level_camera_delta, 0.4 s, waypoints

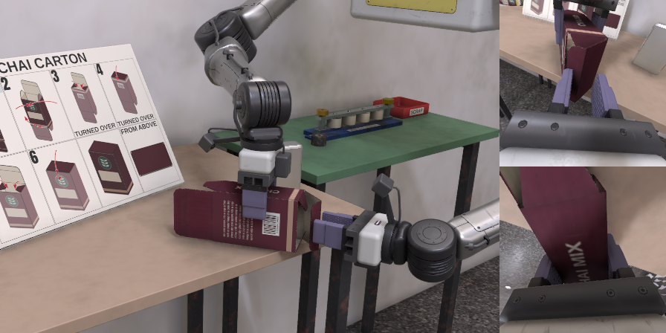R 30 407 1028, 0 100 0, 26 0 97, 53. L 139 430 991, -89 1 45, 45 -1 89, 29. Base. Camera 1277, 1 31 95, 100 -4 0

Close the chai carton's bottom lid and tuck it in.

R502501498500501500498 L470500499500505501499
